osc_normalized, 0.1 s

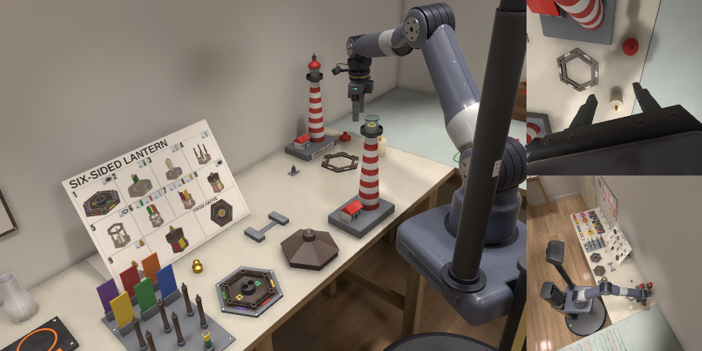R 636 4 139, -1 0 -100, 74 -67 -1, 68. Base. Camera -595 733 772, 82 -25 -52, -34 -94 -8

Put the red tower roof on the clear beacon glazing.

[0.119, 0.005, -0.088, 0.000, 0.000, 0.000, -0.23, 0.000, 0.000, 0.000]
